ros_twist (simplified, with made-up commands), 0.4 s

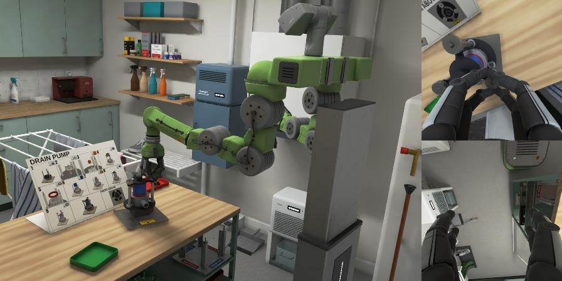R 465 -393 210, 0 0 -100, 0 100 0, 126, tips 18 -74 147, 18 74 147, -18 74 147, -18 -74 147. L 565 263 178, 0 0 -100, -40 -91 0, 0, tips 20 -3 142, 18 -11 148, -18 -1 144, -18 8 148. Base. Camera -623 1213 759, 65 -71 -26, -73 -68 5

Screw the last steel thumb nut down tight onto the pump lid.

right_twist: {linear: {x: 0.000, y: 0.000, z: 0.000}, angular: {x: 0.00, y: 0.00, z: 0.00}}
right_gripper: {position: 0.126}
right_thumb: {thumb_x: 0.000, thumb_y: 0.000, thumb_z: 0.000}
right_index: {index_x: 0.000, index_y: 0.000, index_z: 0.000}
right_middle: {middle_x: 0.000, middle_y: 0.000, middle_z: 0.000}
right_ring: {ring_x: 0.000, ring_y: 0.000, ring_z: 0.000}
left_twist: {linear: {x: 0.000, y: 0.000, z: 0.001}, angular: {x: 0.00, y: 0.00, z: -0.02}}
left_gripper: {position: 0.038}
left_thumb: {thumb_x: 0.002, thumb_y: 0.097, thumb_z: 0.017}
left_index: {index_x: 0.000, index_y: -0.108, index_z: 0.023}
left_middle: {middle_x: 0.000, middle_y: -0.106, middle_z: 0.022}
left_ring: {ring_x: 0.000, ring_y: 0.112, ring_z: 0.024}
cmd_vel: {linear: {x: 0.000, y: 0.000}, angular: {z: 0.000}}
